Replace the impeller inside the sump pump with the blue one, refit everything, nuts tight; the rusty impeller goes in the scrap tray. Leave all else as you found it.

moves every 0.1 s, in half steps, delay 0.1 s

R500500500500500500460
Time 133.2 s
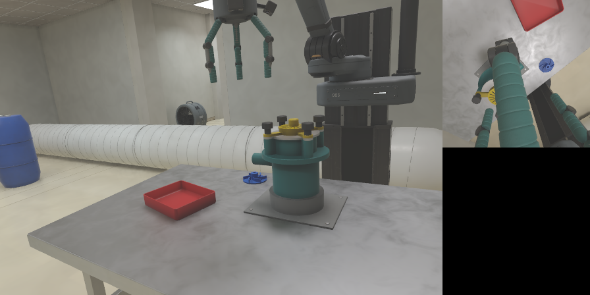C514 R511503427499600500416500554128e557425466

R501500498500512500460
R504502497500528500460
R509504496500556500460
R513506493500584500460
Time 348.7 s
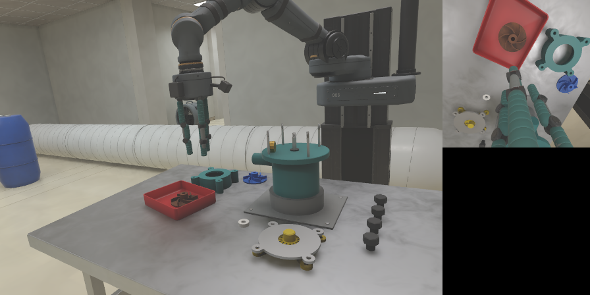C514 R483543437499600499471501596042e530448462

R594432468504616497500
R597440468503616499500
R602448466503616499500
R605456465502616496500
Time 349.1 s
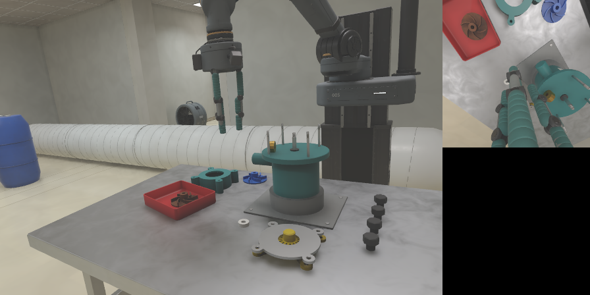C514 R504529430499600499556501583042e549434458

R602474466502616496500
R594494468503616499500
R567514477503610499500
R540528486501600498500
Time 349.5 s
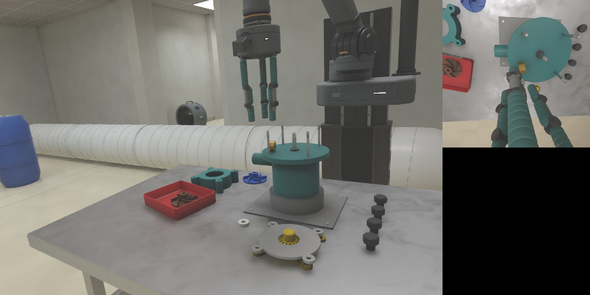C514 R525525423499600500599501511042e568427455

R516530495501572498500
R505522498501544498500
R501510498500522500500
R500502500
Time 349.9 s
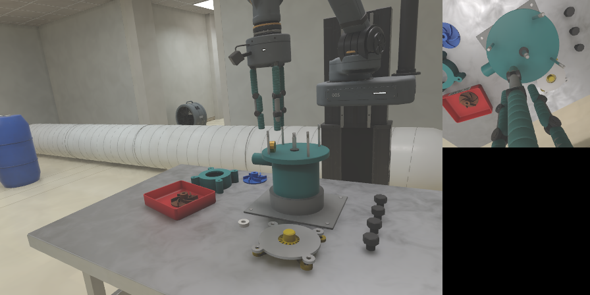C514 R529530422500600500593500463042e571429452

hold
R500500500
R500502500
R500514500
R500528500
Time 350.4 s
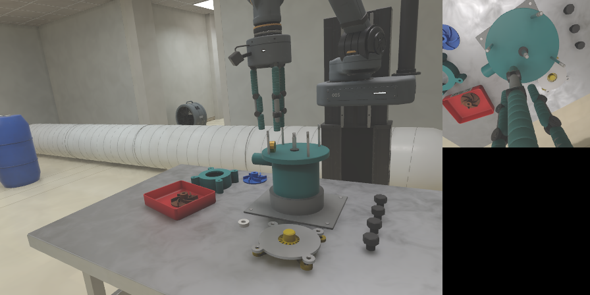C514 R529530422500600500593500462042e572429452

R501538498
R500542500
R499538502
R500532500
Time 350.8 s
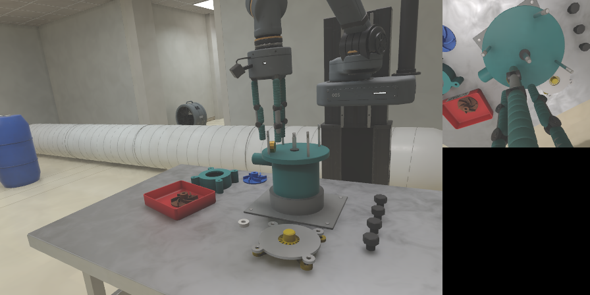C514 R529538422500600500593500463042e569432450

R500526500
R500520500
hold
R500502500
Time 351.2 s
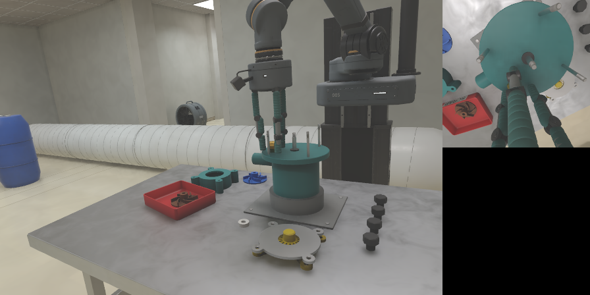C514 R529544422500600500593500463042e567434448

hold
hold
R500500500500500500474
hold
hold
